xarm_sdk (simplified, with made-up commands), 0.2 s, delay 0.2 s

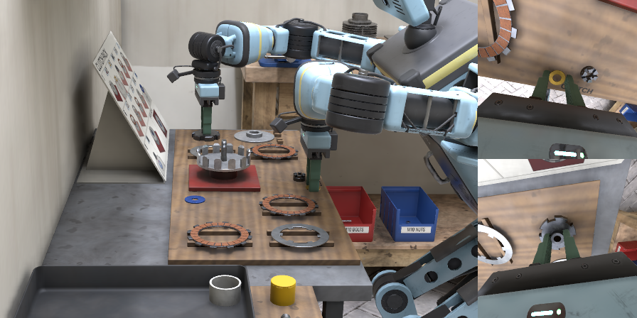R 611 -270 818, 0 0 -100, 10 -99 0, 23. L 393 102 804, 0 0 -100, -1 -100 0, 30. Base. Camera 666 1685 1374, -7 -95 -31, -100 6 3
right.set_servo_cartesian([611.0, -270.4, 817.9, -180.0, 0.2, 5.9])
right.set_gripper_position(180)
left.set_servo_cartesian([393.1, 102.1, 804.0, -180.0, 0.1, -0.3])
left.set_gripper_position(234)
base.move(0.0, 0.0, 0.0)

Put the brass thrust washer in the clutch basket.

right.set_gripper_position(96)
left.set_servo_cartesian([393.1, 103.2, 813.0, -179.8, 0.2, -0.4])
left.set_gripper_position(157)
base.move(-0.2, -0.1, 0.0)
